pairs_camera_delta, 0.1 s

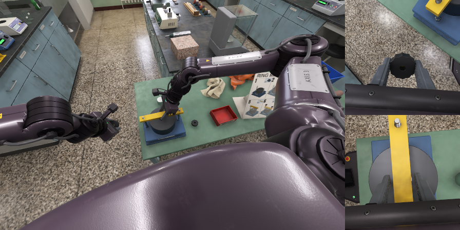R -55 -6 615, -43 55 71, -25 -83 50, 43. L -270 46 527, -7 5 100, 68 73 1, 42. Base. Head -20 59. Camera 695, 0 -51 -86

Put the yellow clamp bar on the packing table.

R: position x=+0 y=+0 z=+0 grip=-42 | L: position x=+0 y=+0 z=+0 grip=-9 | base forward=+0 left=+0 turn_left=+0.0
